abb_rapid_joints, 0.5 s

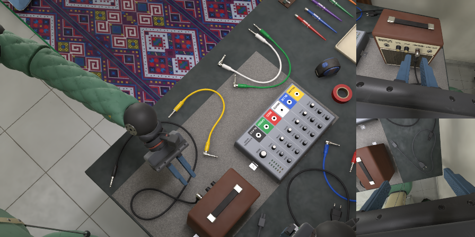R joints -21 138 -7 126 119 -41 29, 572 -469 1102, 0 0 -100, 0 -100 0, 110. L joints 49 36 -77 121 -107 40 -23, 549 -133 941, -3 -85 -53, -100 6 -4, 20. Torso joints 767. Camera 304 -315 2224, 26 23 -94, 69 -73 1
T_ROB_R: MoveAbsJ [-20.7,138.4,-6.6,125.8,118.8,-40.9,29.1], vmax, fine, tool0;
T_ROB_R: g_MoveTo 110.0;
T_ROB_L: MoveAbsJ [49.4,35.7,-76.5,120.9,-107.1,40.1,-22.7], vmax, fine, tool0;
T_ROB_L: g_MoveTo 20.3;
Set_torso [766.7];

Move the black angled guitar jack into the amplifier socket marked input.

T_ROB_R: MoveAbsJ [-20.7,138.4,-6.5,125.7,119.0,-41.1,29.1], vmax, fine, tool0;
T_ROB_L: MoveAbsJ [46.4,35.4,-76.7,121.9,-112.9,37.5,-16.3], vmax, fine, tool0;
Set_torso [765.7];
